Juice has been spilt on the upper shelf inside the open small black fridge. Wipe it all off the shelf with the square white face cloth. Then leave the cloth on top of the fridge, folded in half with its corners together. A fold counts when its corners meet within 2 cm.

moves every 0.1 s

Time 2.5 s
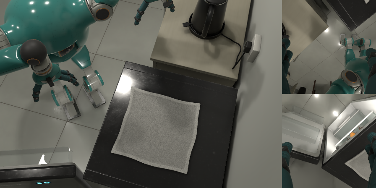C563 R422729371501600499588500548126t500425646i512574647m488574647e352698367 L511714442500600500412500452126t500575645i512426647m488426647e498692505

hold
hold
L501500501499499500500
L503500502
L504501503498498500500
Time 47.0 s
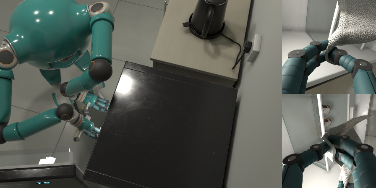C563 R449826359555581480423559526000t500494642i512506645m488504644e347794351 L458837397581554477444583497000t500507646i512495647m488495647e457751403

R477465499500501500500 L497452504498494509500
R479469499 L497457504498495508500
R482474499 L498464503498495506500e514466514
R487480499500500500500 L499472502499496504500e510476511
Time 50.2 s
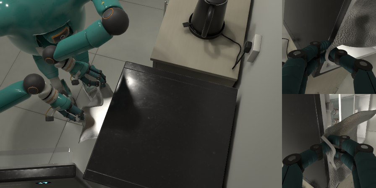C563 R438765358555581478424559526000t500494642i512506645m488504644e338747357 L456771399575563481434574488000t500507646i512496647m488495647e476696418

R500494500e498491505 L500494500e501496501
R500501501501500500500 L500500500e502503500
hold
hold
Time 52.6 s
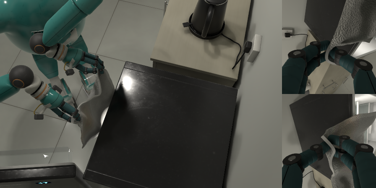C563 R441736346561573470432568528000t500494642i512506645m488504644e341731355 L458739396579561492439578490000t500507646i512495647m488495647e468666432

R505456480497503495500 L504451496504497497500e499483515
R505455481497503495500 L504450495504497497500e497484515
R504461484497503496500 L503457496503497497500
R504466486497503496500 L503463497503498497500
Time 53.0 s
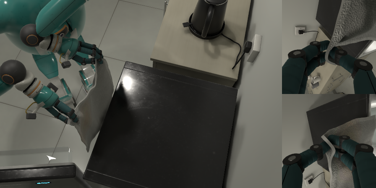C563 R443716338564567463439574528000t500494642i512506645m488504644e345723354 L460717394582558500443581491000t500507646i512495647m488495647e468659438

R503474489498502497500 L503472497502498498500
R502482493499502498500 L502480498e495492506
R501490496499501499500 L500489499
L500497500500500499500
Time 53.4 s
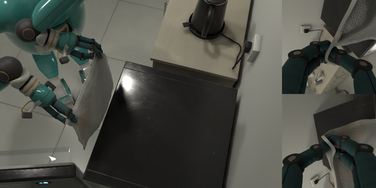C563 R444709335565565461441576528000t500494642i512506645m488504644e347718354 L461710394582557502444582492000t500507646i512495647m488495647e466656441

L500501500
hold
hold
hold
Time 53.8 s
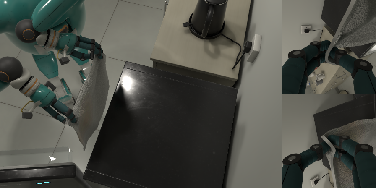C563 R444710335565565461441576528000t500494642i512506645m488504644e347718354 L461710394583556502444583492000t500507646i512495647m488495647e466656440

hold
hold
hold
hold
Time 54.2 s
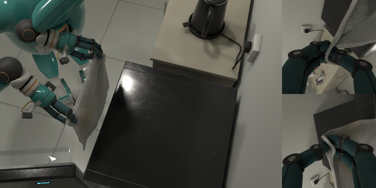C563 R444710335565565461441576528000t500494642i512506645m488504644e347718354 L461710394583556502444583492000t500507646i512495647m488495647e466656440

hold
hold
hold
hold
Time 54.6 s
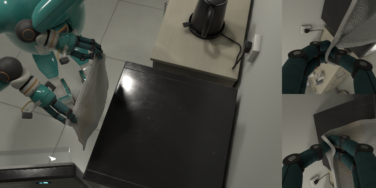C563 R444710335565565461441576528000t500494642i512506645m488504644e347718354 L461710394583556502444583492000t500507646i512495647m488495647e466656440

hold
hold
hold
hold
